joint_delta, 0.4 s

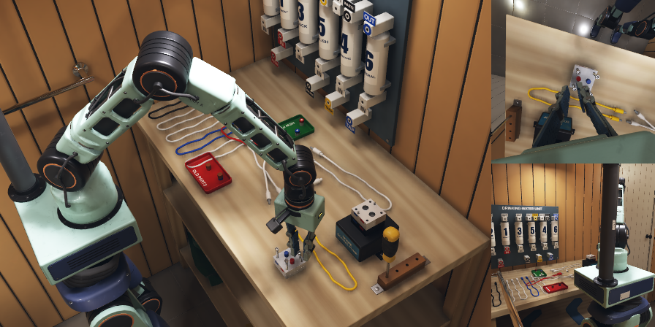R joints 45 40 10 107 -12 34 -57, 414 -281 921, 0 0 -100, -50 87 0, 20. Torso joints 443. Base. Camera -32 -977 2037, 31 64 -70, 86 -50 -9

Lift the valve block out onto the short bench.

R503479505498507522500500 B500500500
